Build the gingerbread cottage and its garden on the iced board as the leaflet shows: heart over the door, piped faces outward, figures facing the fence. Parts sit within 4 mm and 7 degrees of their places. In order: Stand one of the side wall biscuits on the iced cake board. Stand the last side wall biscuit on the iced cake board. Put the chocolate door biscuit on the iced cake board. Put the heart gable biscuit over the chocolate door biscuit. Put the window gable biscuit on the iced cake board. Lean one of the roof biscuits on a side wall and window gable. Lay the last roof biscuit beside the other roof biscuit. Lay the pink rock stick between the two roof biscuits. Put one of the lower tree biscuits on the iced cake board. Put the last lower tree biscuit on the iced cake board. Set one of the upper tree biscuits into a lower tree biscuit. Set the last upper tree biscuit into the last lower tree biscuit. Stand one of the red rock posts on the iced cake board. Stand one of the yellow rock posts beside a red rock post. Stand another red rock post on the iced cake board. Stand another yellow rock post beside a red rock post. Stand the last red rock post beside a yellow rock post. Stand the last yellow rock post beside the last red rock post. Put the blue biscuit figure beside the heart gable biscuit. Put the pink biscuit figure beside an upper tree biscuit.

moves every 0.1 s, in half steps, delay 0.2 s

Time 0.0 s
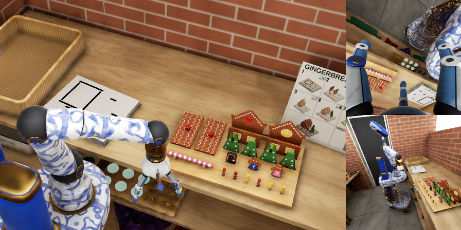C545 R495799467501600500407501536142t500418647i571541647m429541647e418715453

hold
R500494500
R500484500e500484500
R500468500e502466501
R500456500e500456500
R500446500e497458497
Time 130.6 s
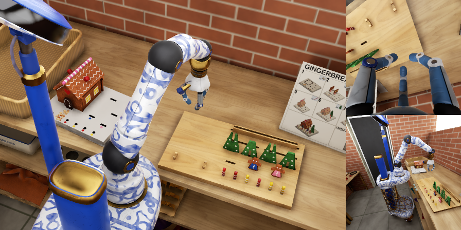C545 R533800564499600501480499598030t500477646i520511646m480511647e500696501

R573512464500536500500
R575514465498536499500
R575516465498534499500
R573520464500534500500
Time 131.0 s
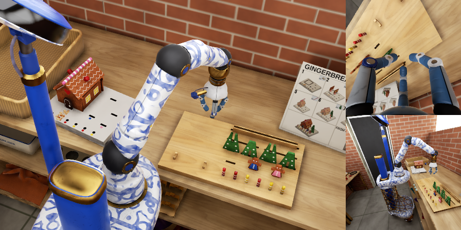C545 R549802556499600501507499600030t500477646i520511646m480511647e505698500

R573528464501530498500
R569534466501522498500
R546538478500512500500
R524538489500506500500
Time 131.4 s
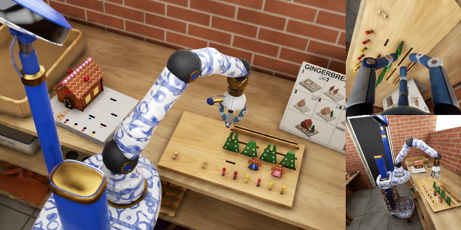C545 R565808548499600501530499595030t500477646i520511646m480511647e513702500

R508524496500502497500
hold
hold
R497506503
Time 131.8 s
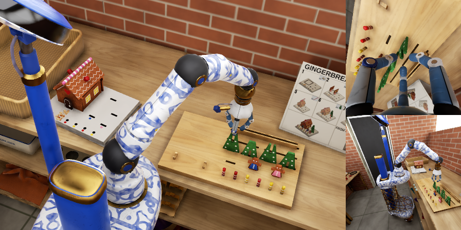C545 R570814545499600501535499594030t500477646i520511646m480511647e518707501

R497514507500500497500
R497526507
R497534503
R500536500
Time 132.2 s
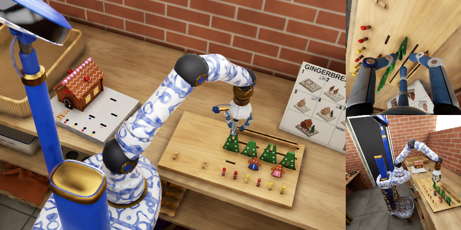C545 R570816546501600501534499594030t500477646i520511646m480511647e518707502

R500534500
R500526500
R500516500
R500508500
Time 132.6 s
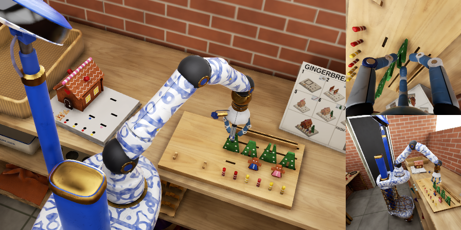C545 R570824546501600501534499594030t500477646i520511646m480511647e521710504

hold
hold
Rt500502500i498499500m503498500
Rt500505500i496498500m505497500
hold
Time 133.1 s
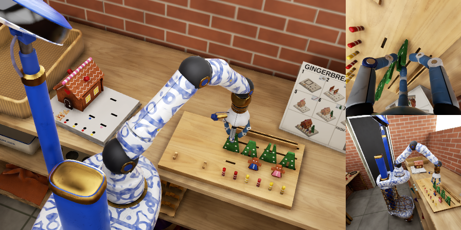C545 R570825546501600501534499594030t500477646i520511646m480511647e521711504

Rt500505500i496498500m505497499
Rt500505500i496498500m505497500
Ri496498500m505497500
Rt500505500i496498500m504498500
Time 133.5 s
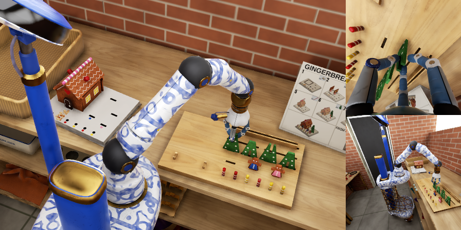C545 R570825546501600501534499594019t500482646i516509646m486508647e521711504

Rt500505500i496497500m505497500
Rt500501500i496497500m501500500
Rt500499500i496497500
Ri495497500
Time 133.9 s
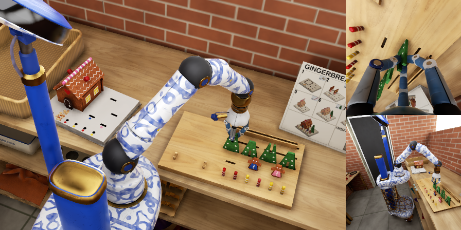C545 R570825546501600501534499594010t500487647i512507647m490506648e521711504

Ri495497499
Ri494496499
Rt500504498i496497497m504497498
Rt500508496i492495494m509494495
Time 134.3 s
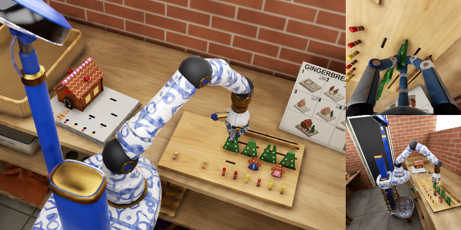C545 R570825546501600501534499594009t500485647i508505647m490506647e521711504

Rt500512494i488492491m513492492
R498498499t500512494i488492491m512492492
R498492499t500511495i489492492
R500484500
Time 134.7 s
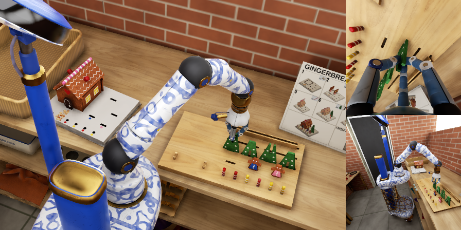C545 R570825546501600501534499594003t500487646i505504646m493504645e521711504

R500476500m511493493
R497470500
R487466507
R471464517
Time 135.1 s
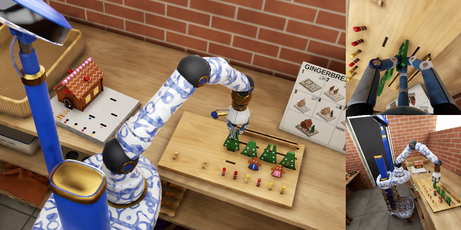C545 R569821546501600501534499594003t500487646i505504645m493504645e520710504

R449466528
R430472539
R417478546499502502500
R410482548497504500500
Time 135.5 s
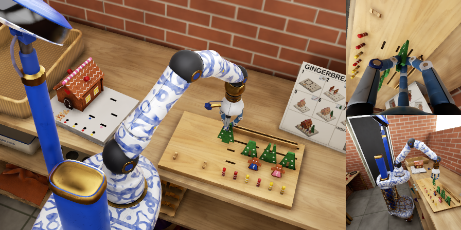C545 R561814551501600501534499594003t500487646i505504645m493504645e515705503

R406488550497504500500
R408492549499504502500
R410494551499504502500e469494516
R408494549499504502500
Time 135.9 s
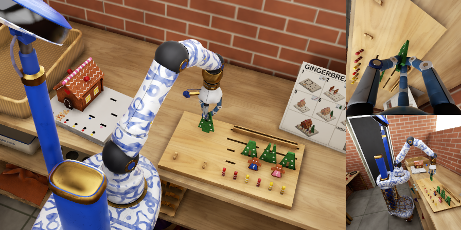C545 R541811562501600500537500593003t500487646i505504645m493504645e504701507

R407494551499504502500
R407496551
R407496551499504502500
R407496551
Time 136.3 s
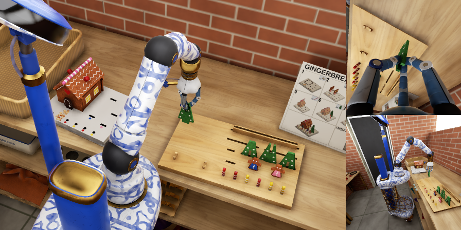C545 R521810573501600499540501592003t500487646i505504645m493504645e497700512

R407496551500504500500
R408496549500504500500
R407496551499504502500
R407496551
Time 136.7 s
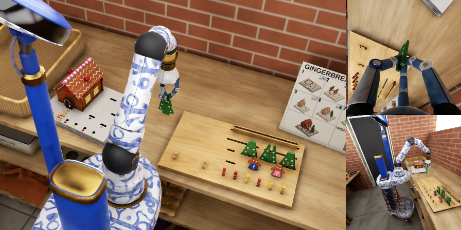C545 R501809585501600498542502591003t500487646i505504645m493504645e489701518

R408496549502504501500
R408496549502504501500i489493493
R407498551499504502500
R407502551499504502500
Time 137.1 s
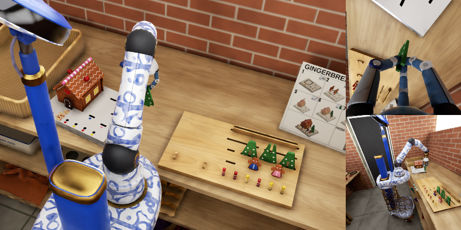C545 R481808596500600497545502589003t500487646i505504645m493504645e482704526

R407506551
R408508549502502501500
R419518545500502500500
R431526537500502500500
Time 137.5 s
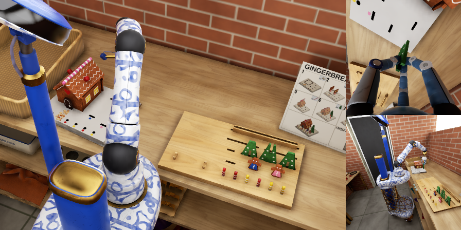C545 R460809607499600496547504588003t500487646i505504645m493504645e473712535

R454532525
R477532512
R493520505
R499506502
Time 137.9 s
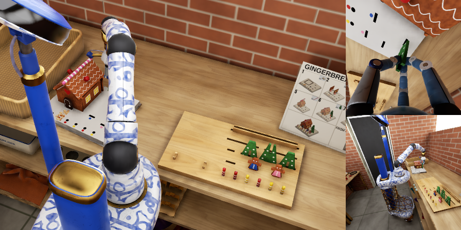C545 R447815614499600496548504587003t500487646i505504645m493504645e465721543

R501500498502500501500
hold
hold
R499502502
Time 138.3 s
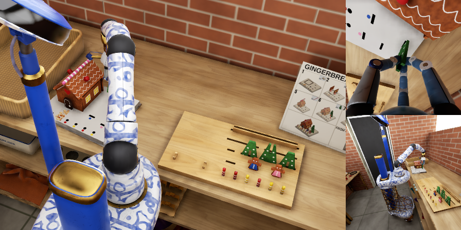C545 R447817614499600496548504588003t500487646i505504645m493504645e464723543

R497506503500498503500
R496508505500496503500
R497508503
R497510500t500511494i490493494
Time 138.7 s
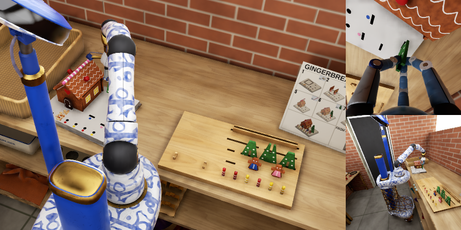C545 R446817615498600496547504588003t500487646i505504645m493504645e465723544

R498512499
R500512500
R500512500
R500512500
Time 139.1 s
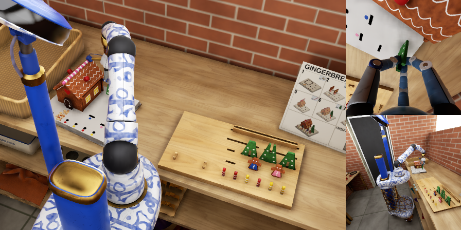C545 R446820615497600496547504588003t500487646i505505646m493504645e465725545

R500510500
R500508500
hold
hold
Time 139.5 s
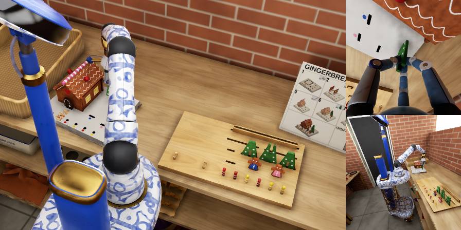C545 R446822615497600497547504588002t500488645i505505646m494505645e465726545

R498498499
R500490500
R500484500
R500482500
R500488500
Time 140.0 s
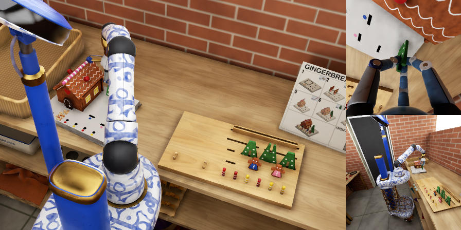C545 R446821615497600496547504588002t500488645i505505646m494505645e464725545

hold
hold
hold
hold
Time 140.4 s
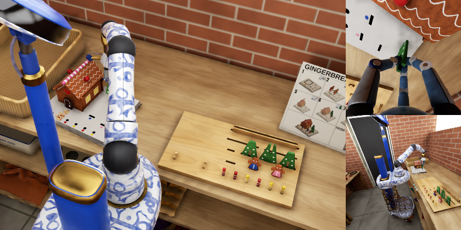C545 R446819615497600497547504588002t500488645i505505646m494505645e465724544

hold
hold
R501500498
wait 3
R500498497504500501500
R498498496507500501500
R500504497506500499500
R500512500
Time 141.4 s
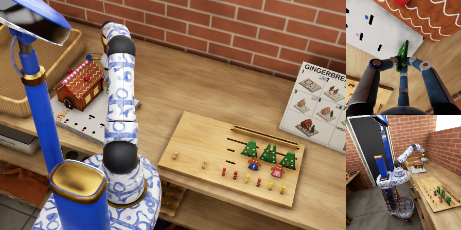C545 R446819615497600498547503588002t500488645i505505646m494505645e465723544

R500514500
R500512500
R500510500
R500510500
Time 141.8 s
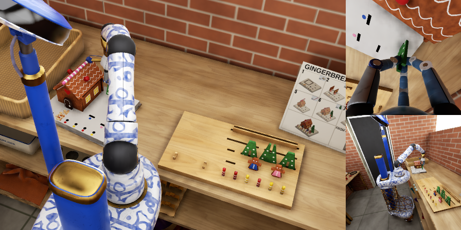C545 R446821615497600500547501588002t500488645i505505646m494505645e465723543

hold
hold
Rt500510496i489492493
hold
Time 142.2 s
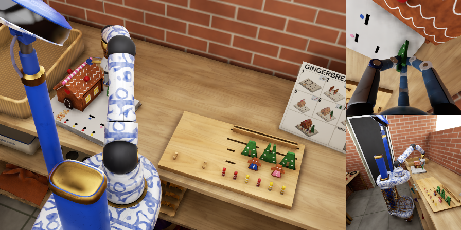C545 R446823615497600500547501588002t500488645i505505646m494505645e465724544

R500500500
R500506500i489492492
R500510500
R500512500
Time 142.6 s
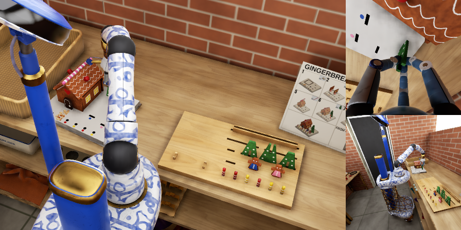C545 R446823615497600500547501588003t500487646i505505646m494505645e465724544

R501512498t500508496i491494494m508495495
Rt500503499i497498499m503498499
R500502500t500499500i501500500m499500500
Ri501500500m499500500
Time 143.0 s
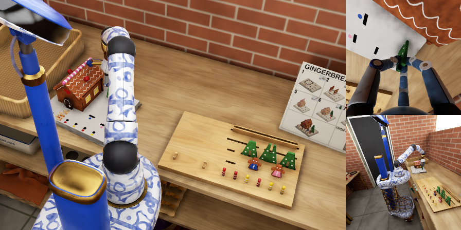C545 R446825615497600500547501588003t500487646i505505646m493505645e464725545

Rt500498500i502501500m498501500
Rt500498500i502501500
Rt500494500i507503500m494503500
Rt500492500i511505500m492504500
Rt500494500i509504501
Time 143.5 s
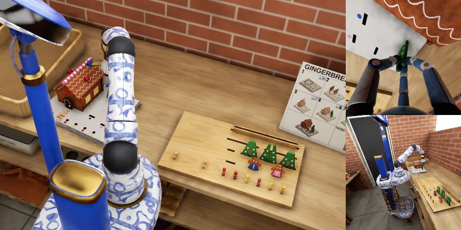C545 R446825615497600500547501588008t500485647i507506646m491506646e464725545

Rt500499500m495502501
R500498500i503500500
R500490500
R500480500m499500500
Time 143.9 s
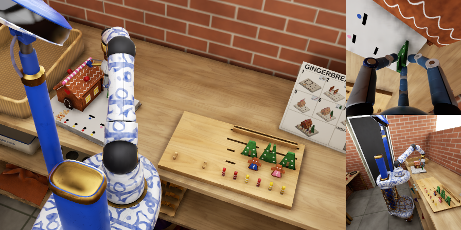C545 R446826615497600500547501588024t500478647i516511647m484510646e464725545

R501472498
R503464500e510484490
R508452496
R520444491t500498500i502502500m497502500
